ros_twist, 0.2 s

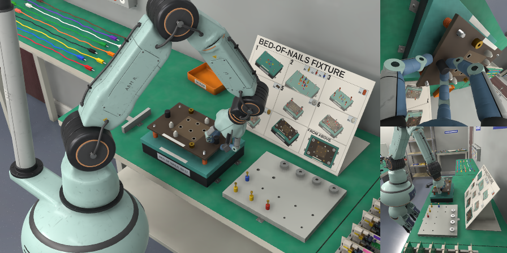R 359 -93 910, 0 52 -85, -1 85 52, 20, tips 0 -29 144, 9 7 146, -10 8 146. Base. Camera -673 -949 2081, 56 52 -64, 65 -76 -5

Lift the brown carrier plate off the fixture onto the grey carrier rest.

twist: {linear: {x: 0.001, y: 0.002, z: 0.006}, angular: {x: 0.07, y: 0.00, z: 0.00}}
gripper: {position: 0.022}
thumb: {thumb_x: 0.000, thumb_y: -0.007, thumb_z: 0.003}
index: {index_x: 0.000, index_y: 0.000, index_z: 0.000}
middle: {middle_x: 0.000, middle_y: 0.000, middle_z: 0.000}
cmd_vel: {linear: {x: 0.000, y: 0.000}, angular: {z: 0.00}}
